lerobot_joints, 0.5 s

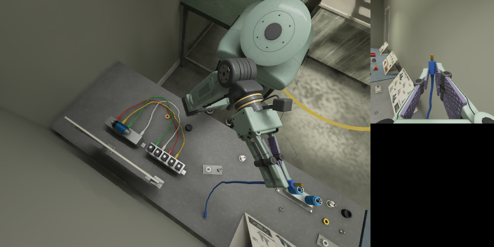R joints 28 120 -20 69 -96 77 -4, 701 159 630, 66 75 -7, 74 -62 27, 14. Torso joints 538. Base. Camera 835 -5 968, -34 -15 -93, -54 84 7
{"j1.pos": 27.6, "j2.pos": 119.7, "j3.pos": -20.2, "j4.pos": 68.6, "j5.pos": -95.8, "j6.pos": 77.5, "j7.pos": -4.3, "grip.pos": 12, "t1.pos": 538.3, "forward.pos": 0.0, "left.pos": 0.0, "turn_left.pos": 0.0}

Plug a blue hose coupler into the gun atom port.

{"j1.pos": 27.6, "j2.pos": 119.7, "j3.pos": -20.2, "j4.pos": 68.6, "j5.pos": -95.8, "j6.pos": 77.5, "j7.pos": -4.4, "grip.pos": 0, "t1.pos": 538.3, "forward.pos": 0.2, "left.pos": 0.0, "turn_left.pos": 0.0}
